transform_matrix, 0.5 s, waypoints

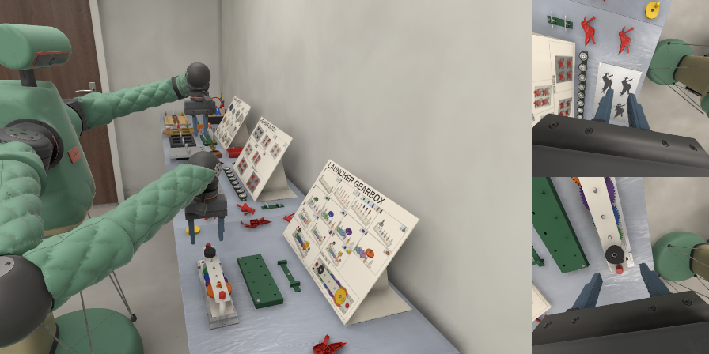R 532 -378 100, 0 0 -100, -100 1 0, 67. L 567 52 291, 0 0 -100, -100 -3 0, 25. Base. Camera 448 -1209 613, 27 89 -37, 96 -28 3
right matrix: -0.010 -1.000 0.003 0.532 -1.000 0.010 -0.004 -0.378 0.004 -0.003 -1.000 0.100; gripper: 0.067
left matrix: 0.025 -1.000 0.000 0.567 -1.000 -0.025 -0.001 0.052 0.001 0.000 -1.000 0.291; gripper: 0.025
base: 0.000 0.000 0.000

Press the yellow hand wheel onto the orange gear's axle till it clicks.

right matrix: -0.280 -0.960 0.000 0.512 -0.960 0.280 -0.004 -0.197 0.003 -0.001 -1.000 0.069
left matrix: 0.026 -1.000 -0.001 0.568 -1.000 -0.026 -0.001 0.053 0.001 0.001 -1.000 0.291
